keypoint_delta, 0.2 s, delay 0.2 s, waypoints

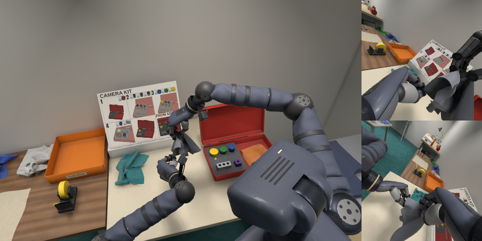R -49 643 662, 0 100 0, -100 0 -3, 0, tips 16 49 120, 22 60 126, 4 54 123, -13 55 122, -28 58 109. L -84 740 639, 26 41 88, 96 0 -28, 0, tips 14 -44 124, 21 -50 126, 5 -49 125, -13 -47 122, -28 -49 109. Base. Camera 977, -4 64 76, 100 7 0

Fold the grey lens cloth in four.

R500501500534500501467499498t498474504i499510500m501516502r500515500l500514500 L500501499501500500501500500t506466481i498520490m500509495r500499500l500500500 B500500500
